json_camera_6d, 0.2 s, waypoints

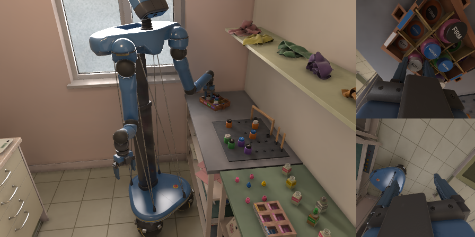R -287 294 1414, 2 90 44, -70 33 -63, 94. L 277 -189 2355, 2 87 49, 93 17 -34, 42. Base. Camera 1947, -2 -87 -50
{"right": {"position": [-0.287, 0.294, 1.414], "rotation": [0.713, 0.292, -0.637, -0.701, 0.326, -0.634], "gripper": 0.094}, "left": {"position": [0.277, -0.189, 2.355], "rotation": [0.378, -0.461, 0.803, 0.926, 0.173, -0.336], "gripper": 0.042}, "base": [0.000, 0.000, 0.000]}

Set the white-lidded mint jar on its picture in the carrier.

{"right": {"position": [-0.287, 0.294, 1.414], "rotation": [0.713, 0.292, -0.637, -0.701, 0.326, -0.634], "gripper": 0.094}, "left": {"position": [0.277, -0.189, 2.355], "rotation": [0.378, -0.461, 0.803, 0.926, 0.173, -0.336], "gripper": 0.050}, "base": [0.000, 0.000, 0.000]}
